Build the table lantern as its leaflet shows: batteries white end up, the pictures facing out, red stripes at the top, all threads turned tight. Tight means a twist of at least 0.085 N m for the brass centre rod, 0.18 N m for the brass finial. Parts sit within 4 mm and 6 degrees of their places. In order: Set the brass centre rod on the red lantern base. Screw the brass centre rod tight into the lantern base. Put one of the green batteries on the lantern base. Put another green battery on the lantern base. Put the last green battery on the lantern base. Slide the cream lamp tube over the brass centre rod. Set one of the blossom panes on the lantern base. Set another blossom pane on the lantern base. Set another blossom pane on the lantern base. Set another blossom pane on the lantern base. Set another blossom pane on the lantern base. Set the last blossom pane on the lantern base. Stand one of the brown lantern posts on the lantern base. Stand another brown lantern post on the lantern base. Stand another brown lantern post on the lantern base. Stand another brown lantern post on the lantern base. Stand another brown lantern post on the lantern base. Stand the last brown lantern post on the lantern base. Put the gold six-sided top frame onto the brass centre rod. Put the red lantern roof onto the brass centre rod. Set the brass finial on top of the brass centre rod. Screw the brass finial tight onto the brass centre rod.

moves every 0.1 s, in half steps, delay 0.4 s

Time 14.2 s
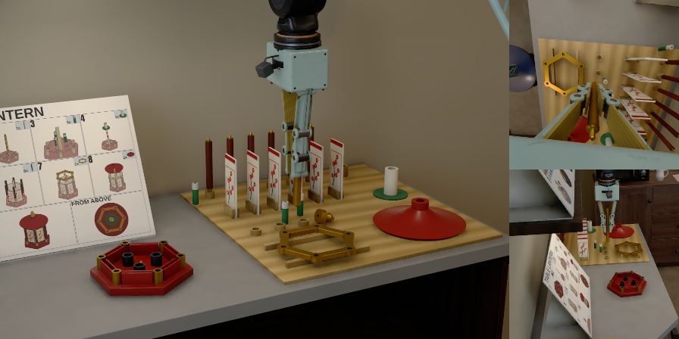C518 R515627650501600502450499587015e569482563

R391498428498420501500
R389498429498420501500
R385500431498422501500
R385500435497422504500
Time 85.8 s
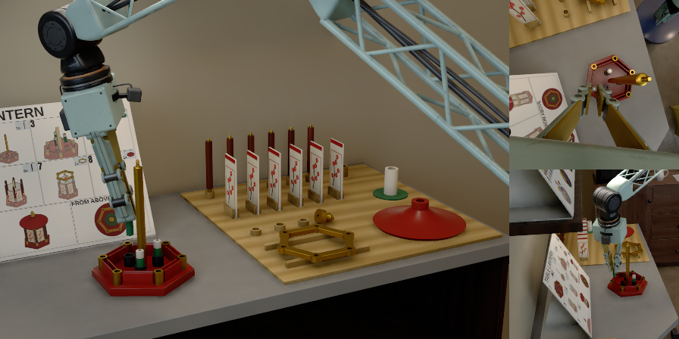C518 R438637614522598501497502400012e514516553

hold
hold
hold
hold
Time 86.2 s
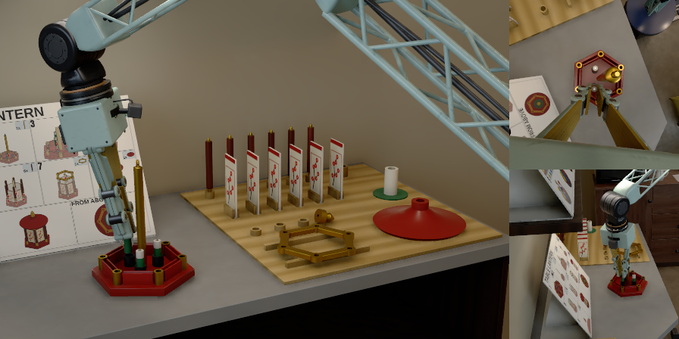C518 R439641607520598499491500400012e514512550

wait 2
R500502500
R502506499
R502508499
R500510500
R500510500
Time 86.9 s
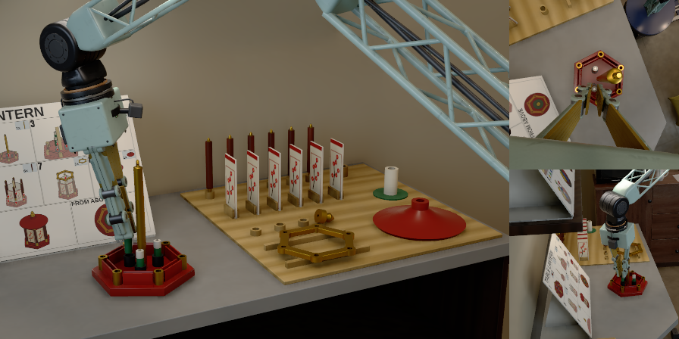C518 R439641607520598498491500400012e514513550

R500512500
R500510500
R500510500
R500510500
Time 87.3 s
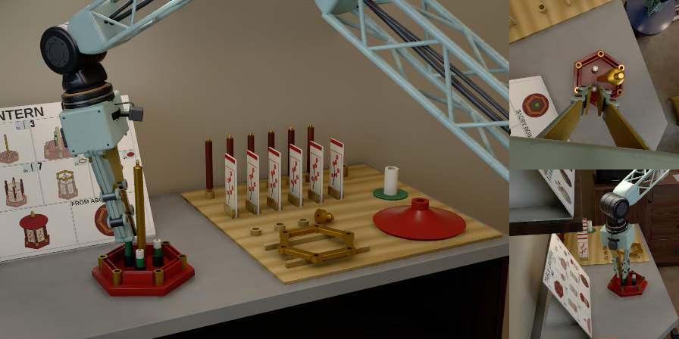C518 R440643607520598498491500400012e514513550

R498510501
R498510501
R500510500
R500508500
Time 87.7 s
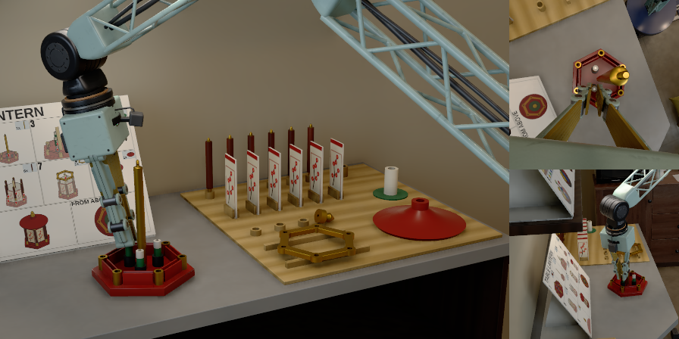C518 R440645607520598498491500400012e513514550

R500504500
hold
hold
R500504500500500500540
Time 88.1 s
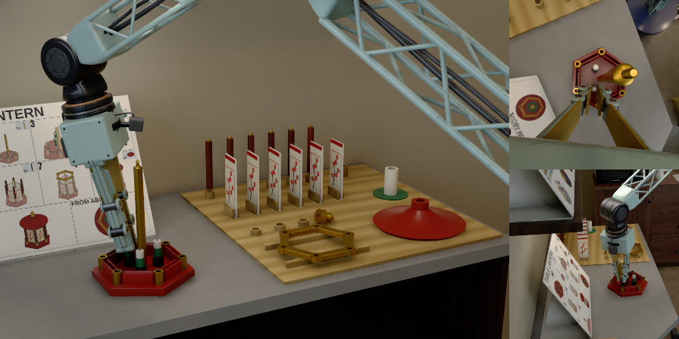C518 R440647607520598498491500400012e513515551

R500504500500500500540
R500504500500500500540
R500502500500500500539
hold
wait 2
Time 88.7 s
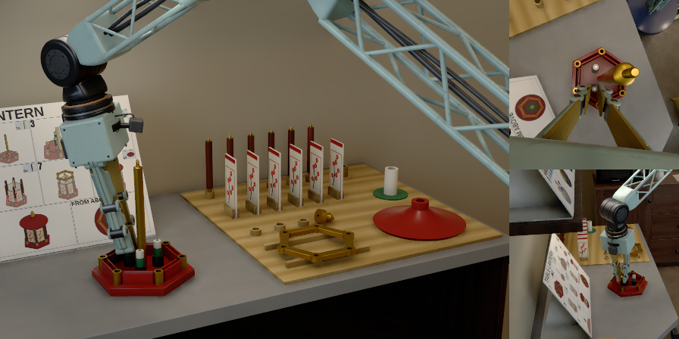C518 R440648607520598498491500400023e513515551

hold
R500492500
R500474500
R492458506
R473448522
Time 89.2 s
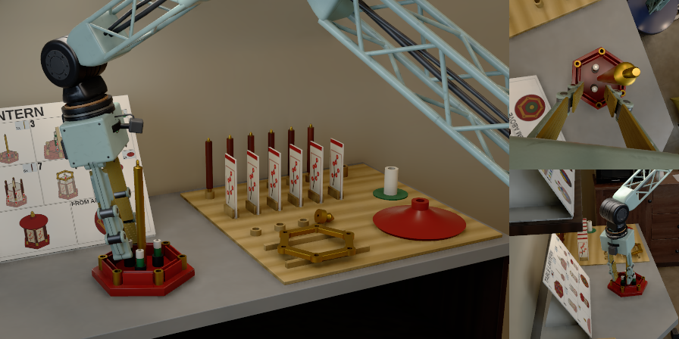C518 R440648607520598498491500400056e512515551

R469454546500496500500
R489468578500488500500
R529482595499480503500
R576494590499472503500
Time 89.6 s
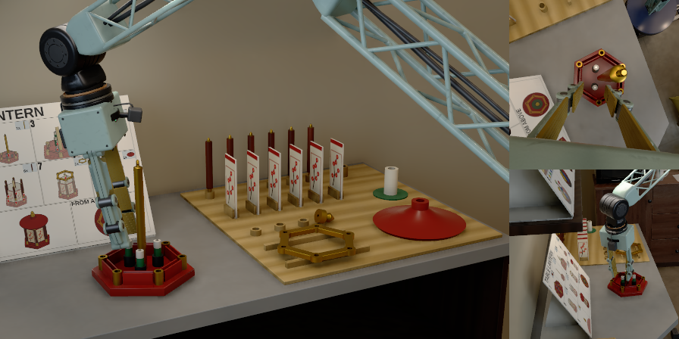C518 R437640609520598499491500400056e513514551

R607494576500466504500
R619492565501464506500
R622492562501464506500
R623490559502466504500
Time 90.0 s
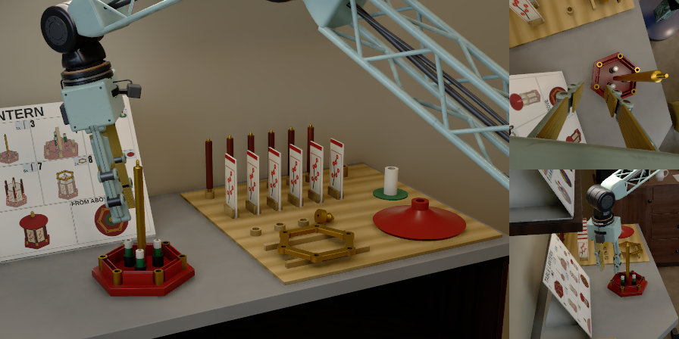C518 R442635626519598500504499400056e516517559

R623492559502466504500
R623494559499466503500
R625492558499464503500
R622494557498466501500
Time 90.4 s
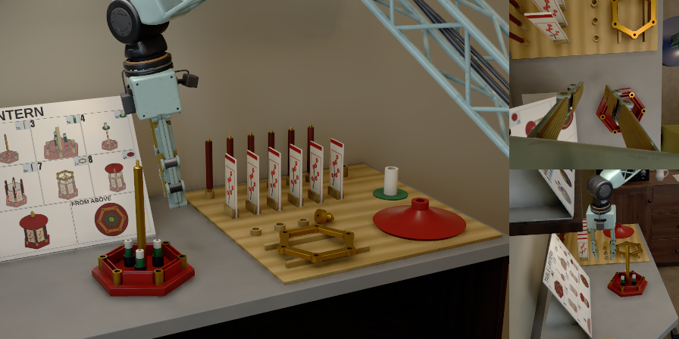C518 R463634637514599504527500404056e529506562

R622492557498466501500
R620494558498466501500
R620492556498466501500
R622494557498466501500
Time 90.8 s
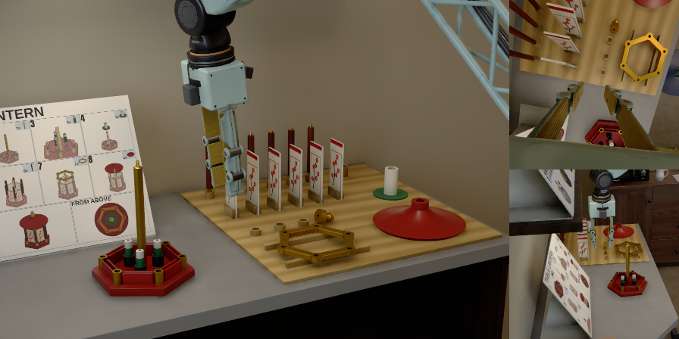C518 R489633650510599506550500414056e547495565

R622496557498466501500
R622494557498466501500
R620492558498466501500
R619496559497466499500
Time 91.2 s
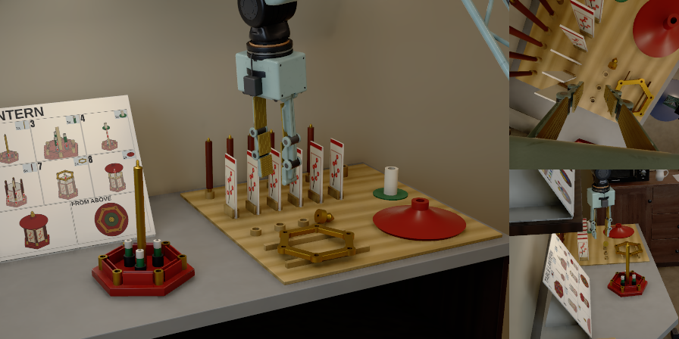C518 R517631663505600506573501431056e567488571

R619500563497466499500
R617502569497466499500
R609506576497466499500
R602514584497466499500
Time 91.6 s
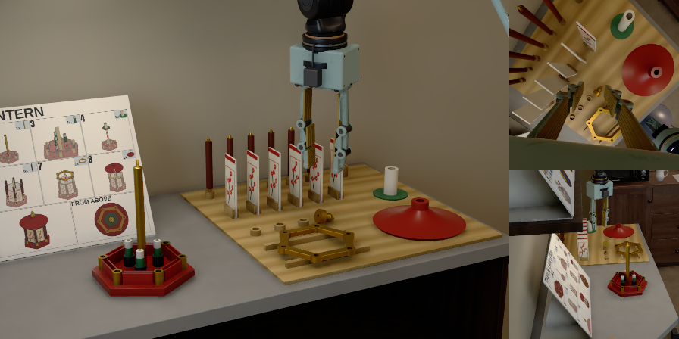C518 R542630675501600505588501452056e581487577

R589522589497468499500
R572528586497474499500
R551526571499480498500
R531526547503488496500
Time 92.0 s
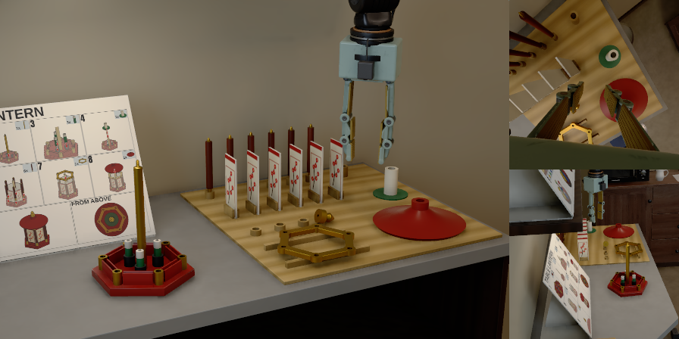C518 R565631691499600502597501475056e593493588

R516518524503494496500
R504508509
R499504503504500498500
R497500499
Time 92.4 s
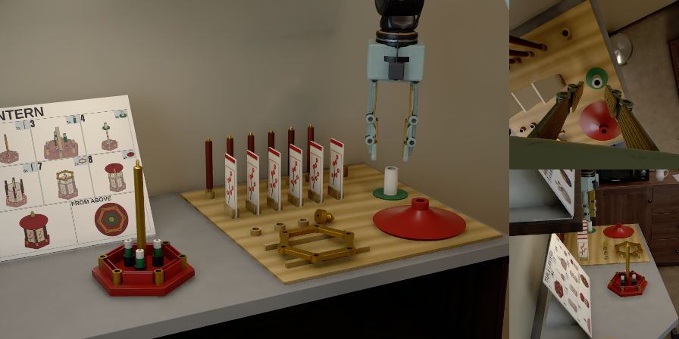C518 R577636706499600498600501491056e599505601

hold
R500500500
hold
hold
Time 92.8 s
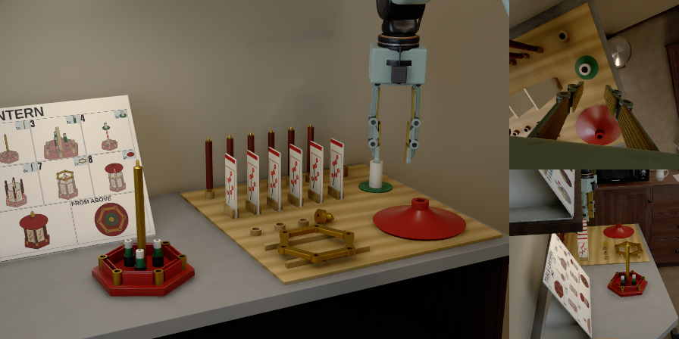C518 R577637707500600500600500492056e599505601

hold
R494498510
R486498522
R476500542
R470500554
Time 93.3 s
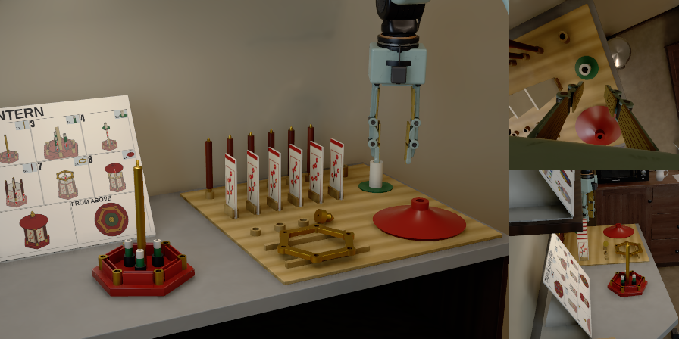C518 R577637707500600500600500491056e599505601

R474502548
R481504531
R490502516
hold
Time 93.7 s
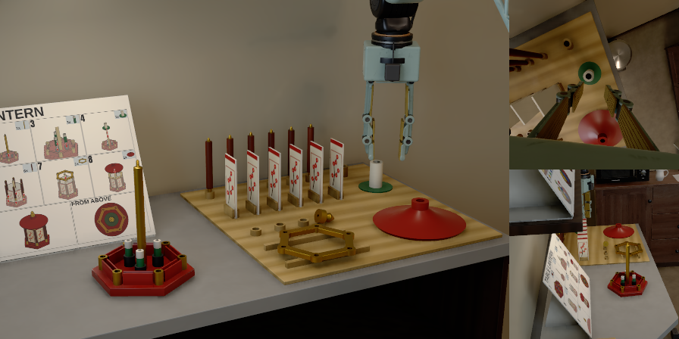C518 R573637714500600500600500491056e596512606

hold
hold
hold
R500510500500500500488
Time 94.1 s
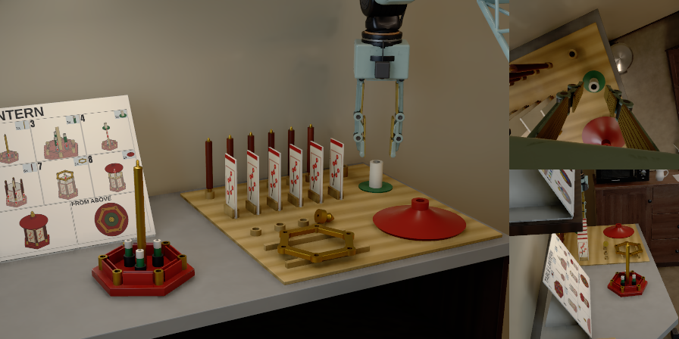C518 R570637719500600500600500491056e595517609

R500520500
R498538501
R500544500
R500542500
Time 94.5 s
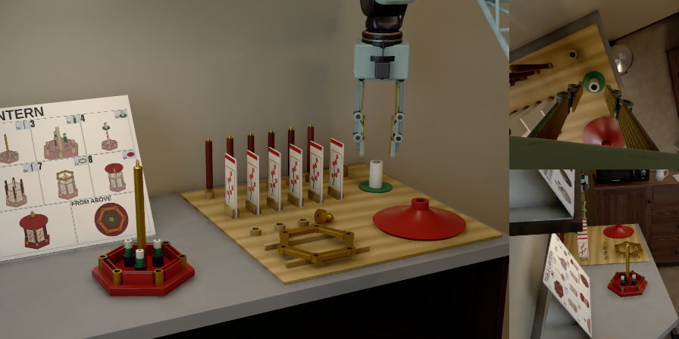C518 R570638719500600500600500491056e595516609

R500526500
R500510500
R500504500
hold
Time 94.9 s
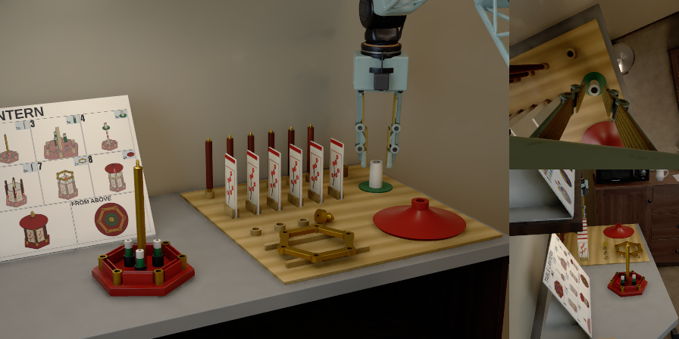C518 R570646719500600499600500491044e594520611

hold
R500500500500500500460
R500500500500500500460
R500500500500500500460
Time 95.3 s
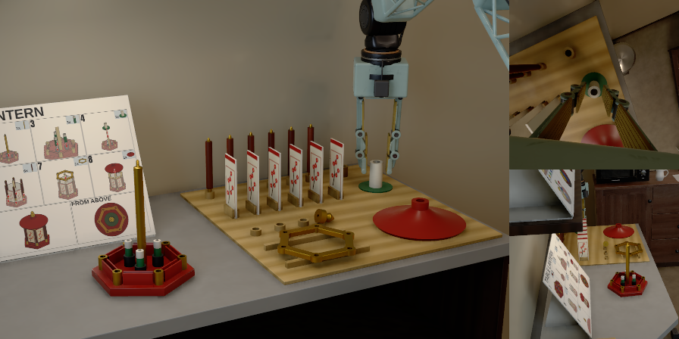C518 R570648719500600500600500491044e594520611

R500500500500500500465
hold
hold
hold
hold
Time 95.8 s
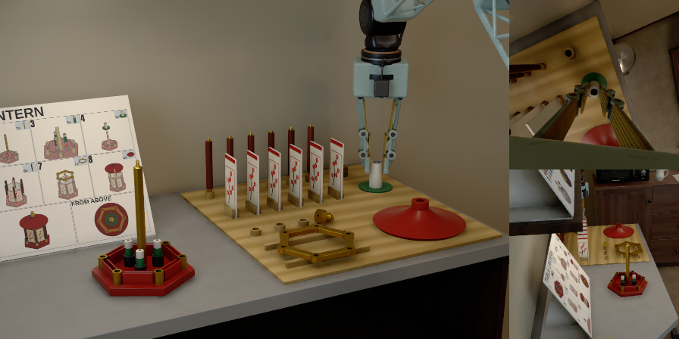C518 R570648719500600500600500491027e594520611

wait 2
R500490500
R498478496
R498454481
R495442458
R492444418
R486458387
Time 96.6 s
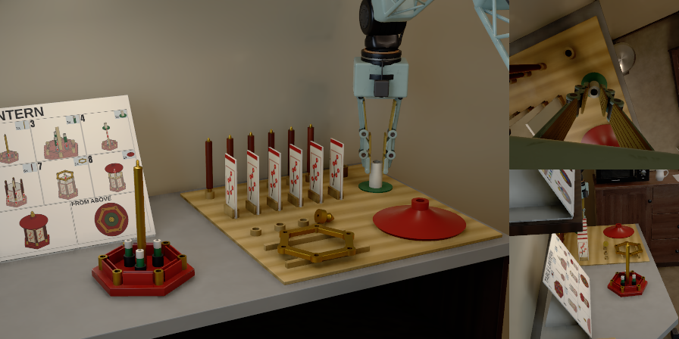C518 R570647719500600500600500491027e594519611

R473462373
R457460377
R433460388
R419460399
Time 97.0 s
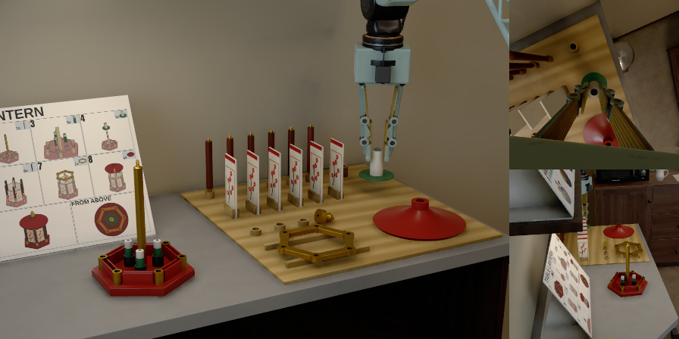C518 R569637707500600501600501491027e595502597

R404460410
R398460420
R393458424
R390458426
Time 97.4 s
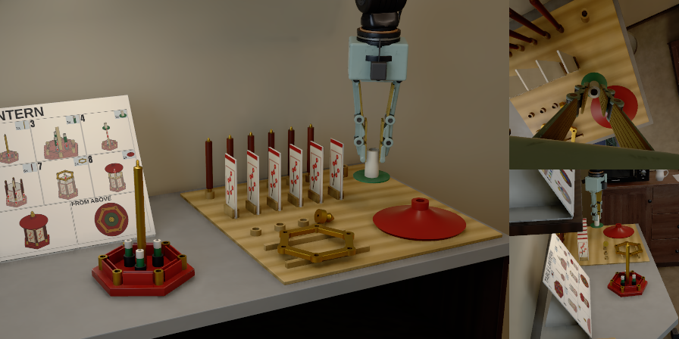C518 R559628682500600503600500491027e590486579

R389458429
R390460431
R389460429
R389458429
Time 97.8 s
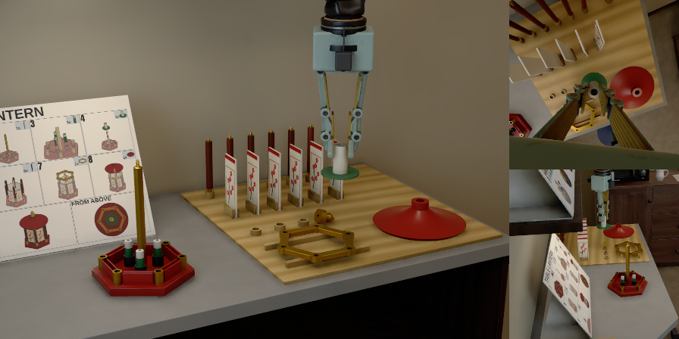C518 R538620665501600502600499491027e581480567

R390458431
R390460431
R389460429
R389460429
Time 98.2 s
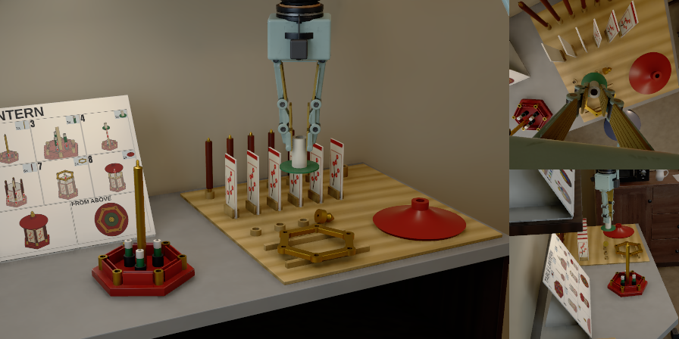C518 R516611650501600501600499491027e572477557

R391458428
R389458429
R389460429
R389462429
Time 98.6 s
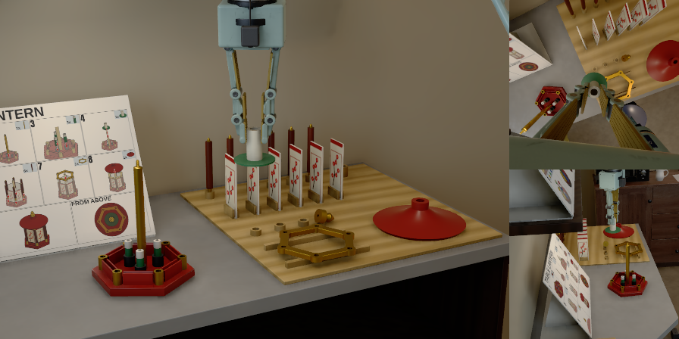C518 R493603635501600501600499491027e563476549

R391462428
R393468429
R408492437
R430518451
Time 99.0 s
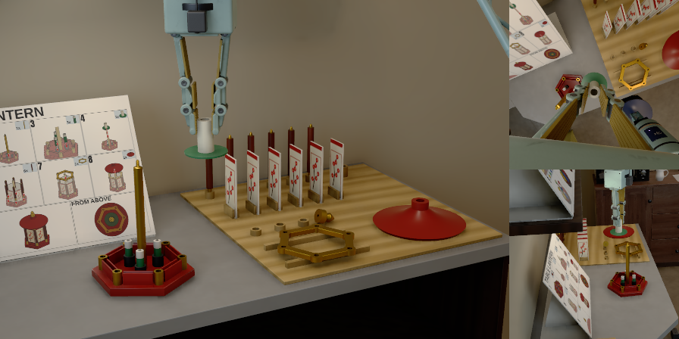C518 R471594620501600501600499491027e553478542

R461536474
R485534492
R498520501
hold
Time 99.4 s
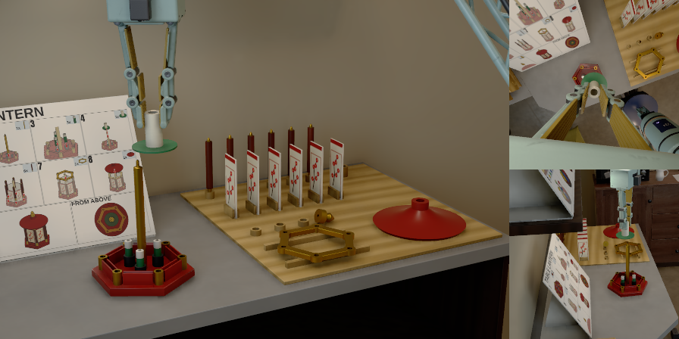C518 R451590606501600501600499491027e543481537

hold
R500500500
hold
hold
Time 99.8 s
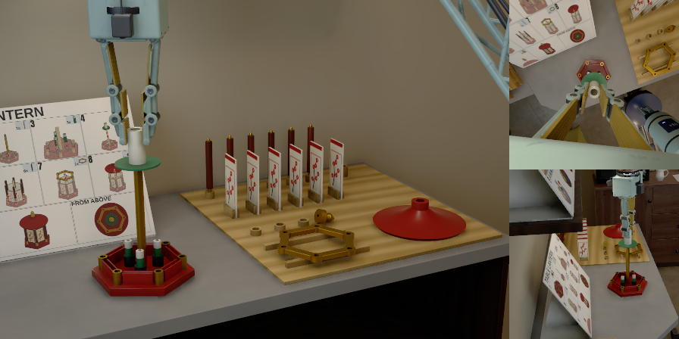C518 R448595603500600500600500491027e541482537

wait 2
R499502503
R499506503
R501510502
R500510500
R500510500
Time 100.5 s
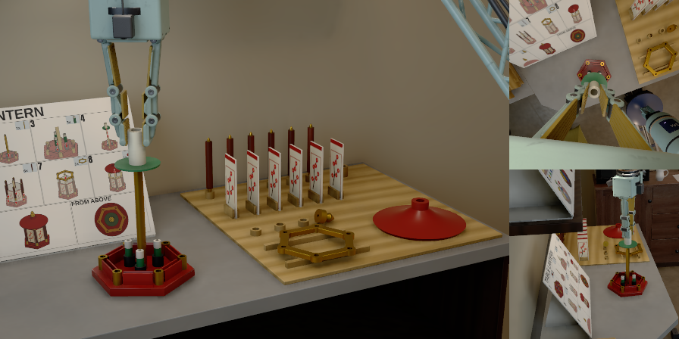C518 R448595603500600500600500491027e541482537

R500512500
R500512500
R500508500
hold
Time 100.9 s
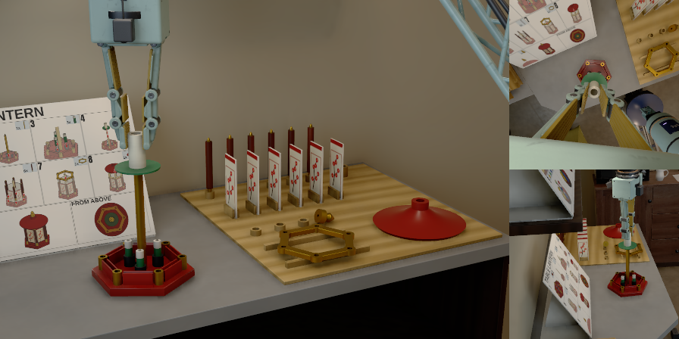C518 R448597604500600500600500491027e541483538

hold
hold
R500512500
R500526500
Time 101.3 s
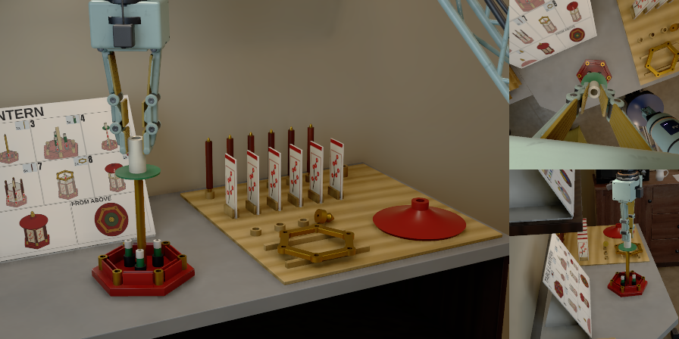C518 R448599604500600500600500491027e541483538

R500546500
R500560500
R500570500
R500572500
R500568500
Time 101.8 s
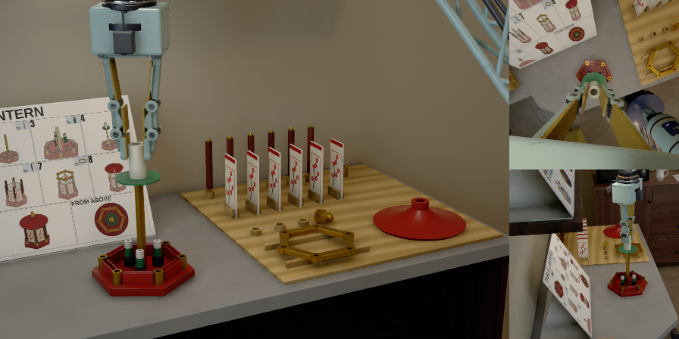C518 R448604604500600500600500491027e539484539

R500570500
R500566500
R500560500
R500542500
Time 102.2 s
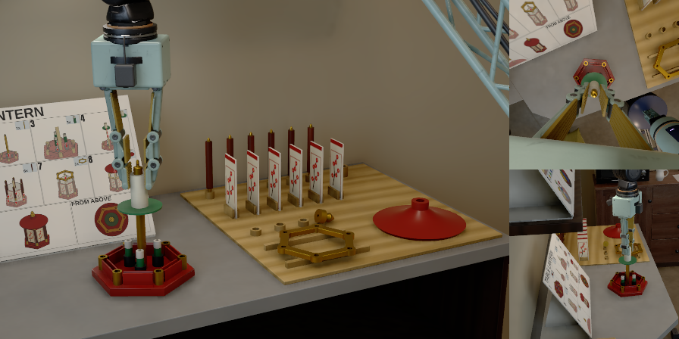C518 R448619604500600500600500491027e536488541

R500526500
R500508500
hold
hold
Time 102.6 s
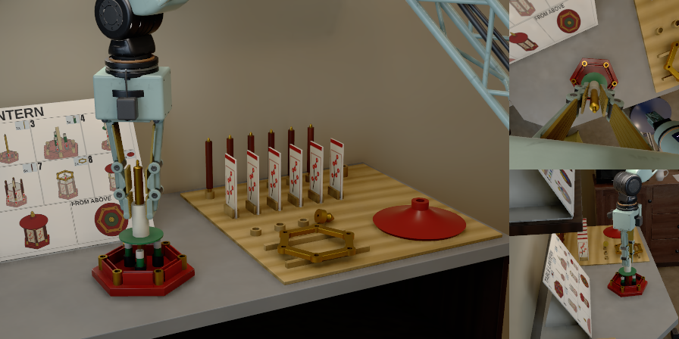C518 R448631604500600500600500491027e533491543

R500500500500500500517
hold
hold
hold
hold
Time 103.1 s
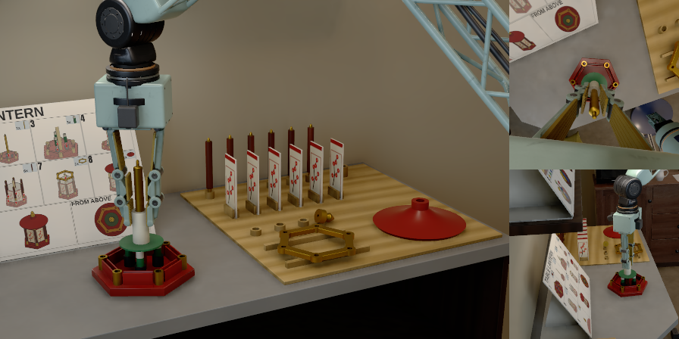C518 R448633604500600500600500491027e532492544

hold
R500498504
R502492513
R504482527
R505472542
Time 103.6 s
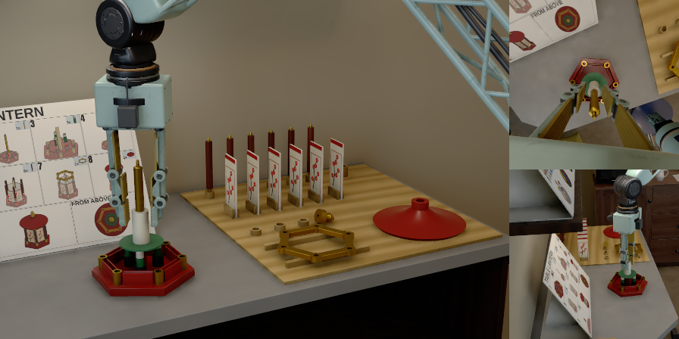C518 R448633604500600500600500491044e532492544

R510468559500496500500
R524470573503492501500
R542476589506486499500
R556480600511478499500
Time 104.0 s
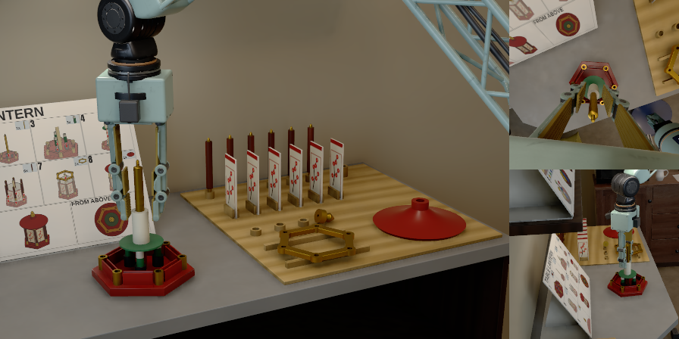C518 R448629609500600500600500491044e533492546

R567486608512474501500
R572486610513474500500
R569488609513474500500
R567488608513474500500
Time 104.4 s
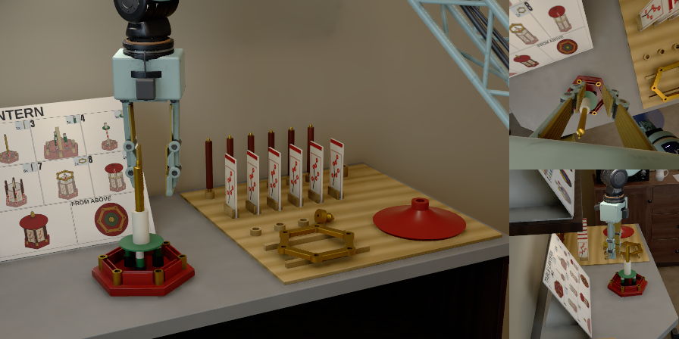C518 R454624623500600502600500499044e536493551

R570486611514474502500
R569486609514474502500
R563488601514476502500
R558492590512478503500
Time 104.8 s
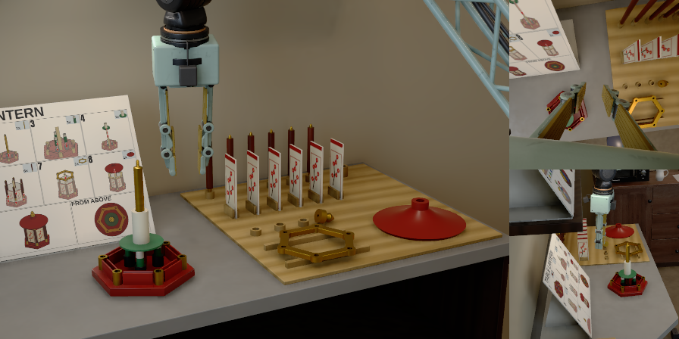C518 R470621649497599510598501521044e547492561

R543498568510484502500
R528504544507490501500
R513508523
R506506508504498500500
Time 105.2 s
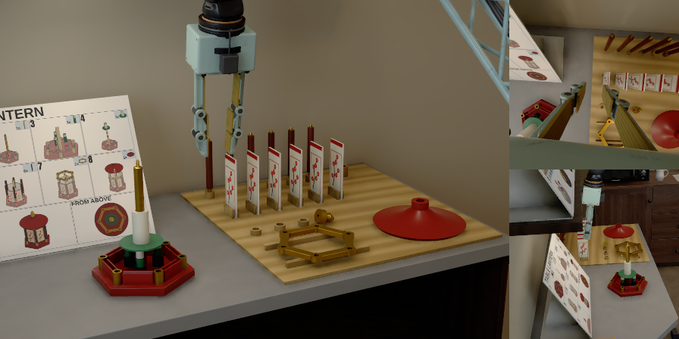C518 R481619668493599515593501536044e554492567

R500502500
hold
hold
hold
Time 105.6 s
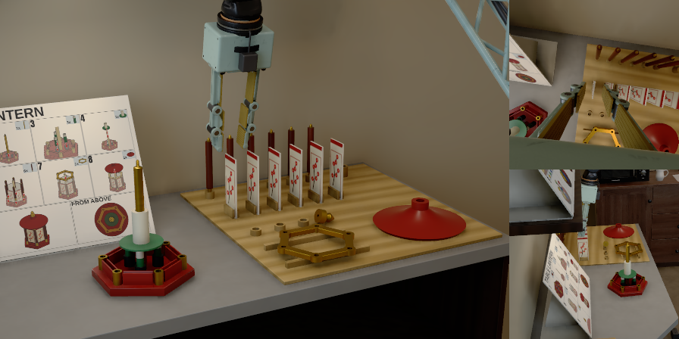C518 R487619676491598518591501542044e558493572

hold
R500512500500500500472
R501526497
R501546497
R501556497
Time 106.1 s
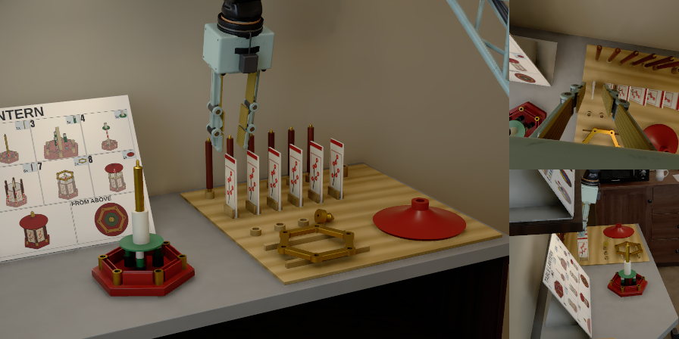C518 R487620676491598519590500543044e558493571

R500552500
R499538498
R499516498
hold
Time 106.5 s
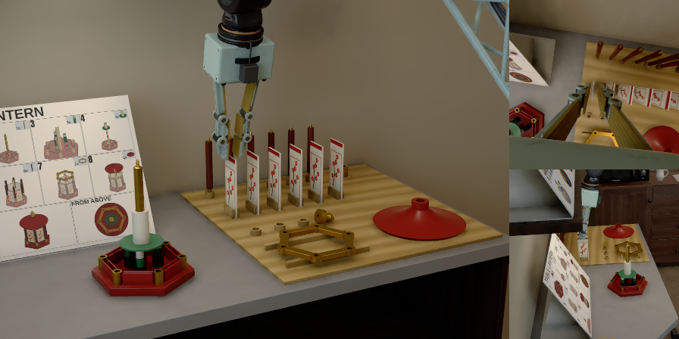C518 R487628676491598519590500543016e557495573

hold
hold
R501500502500500500484
hold
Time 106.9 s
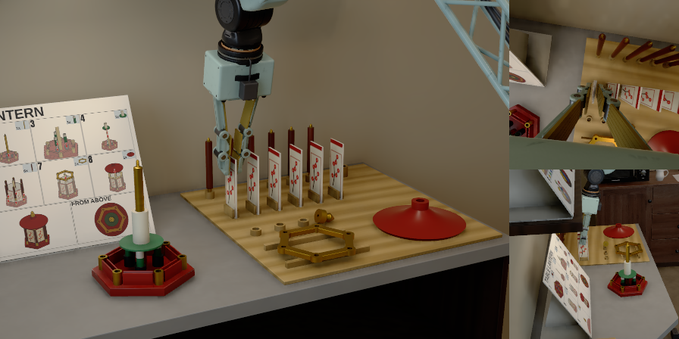C518 R487633675491598519590500543016e556497574

R500500500
hold
hold
hold
hold
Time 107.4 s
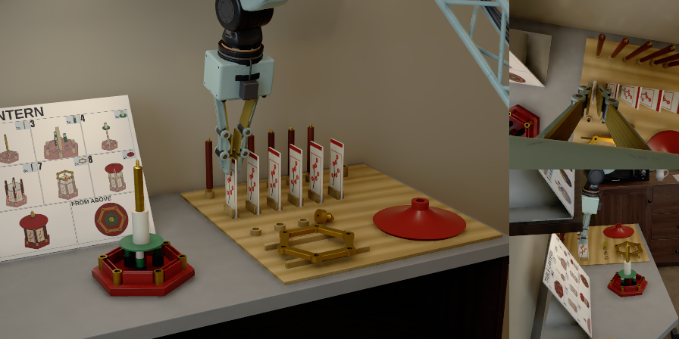C518 R487633676491598519590500543003e556497574

hold
R500478500
R498458496
R492446473500492500500
R481454447500482500500
R473462415500472500500
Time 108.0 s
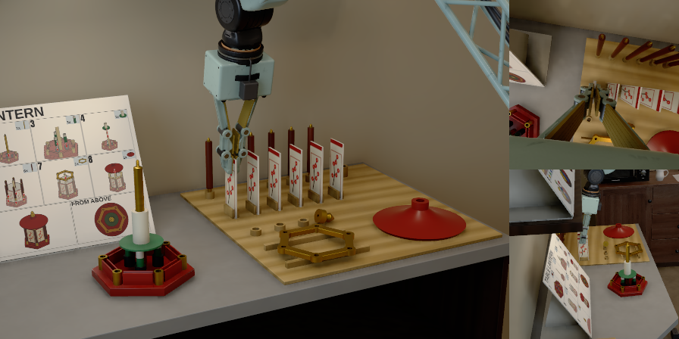C518 R487632676491598519590500543002e556496574

R468466391499464498500
R466472381497462499500
R465472379497460499500
R466472381495460498500
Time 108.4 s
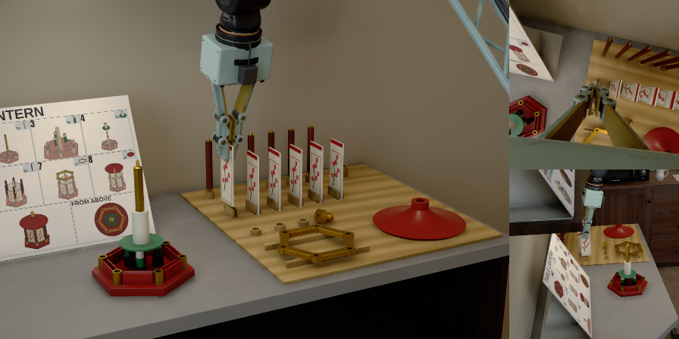C518 R484622666488598519585500553002e558488565

R465472379495460498500
R463472380495460498500
R463472380494460501500
R463474380494460501500
